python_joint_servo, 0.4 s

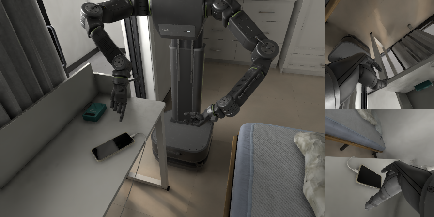R joints 96 28 -122 92 -139 43 -121, 617 -106 856, 22 -24 -95, 85 52 6, 61, tips 13 -11 103, 13 89 104, 5 37 63, -9 34 56, -18 33 50. L joints 46 50 -77 79 128 -55 92, 471 144 771, 1 -100 0, 14 0 99, 15, tips 13 -20 104, 13 -58 105, 5 -37 62, -8 -34 56, -18 -32 50. Torso joints 694. Camera 1217 327 1414, -74 -29 -61, -33 94 -6
right.servo_j([1.667, 0.492, -2.138, 1.607, -2.429, 0.744, -2.106])
right.gripper.move(0.061)
right.move_thumb(0.013, -0.011, 0.103)
right.move_index(0.013, 0.089, 0.104)
right.move_middle(0.005, 0.037, 0.063)
right.move_ring(-0.009, 0.034, 0.056)
right.move_little(-0.018, 0.033, 0.050)
left.servo_j([0.804, 0.874, -1.337, 1.370, 2.230, -0.965, 1.598])
left.gripper.move(0.015)
left.move_thumb(0.013, -0.020, 0.104)
left.move_index(0.013, -0.058, 0.105)
left.move_middle(0.005, -0.037, 0.062)
left.move_ring(-0.008, -0.034, 0.056)
left.move_little(-0.018, -0.032, 0.050)
torso.move(0.694)

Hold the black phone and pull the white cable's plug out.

right.servo_j([1.642, 0.399, -2.205, 1.427, -2.463, 0.543, -2.353])
right.move_thumb(0.013, -0.010, 0.103)
right.move_index(0.014, 0.089, 0.104)
right.move_middle(0.005, 0.036, 0.063)
right.move_little(-0.018, 0.032, 0.050)
left.servo_j([0.806, 0.877, -1.336, 1.375, 2.230, -0.966, 1.601])
left.gripper.move(0.002)
left.move_thumb(0.013, -0.021, 0.104)
left.move_index(0.013, -0.057, 0.105)
left.move_little(-0.018, -0.033, 0.050)
torso.move(0.693)
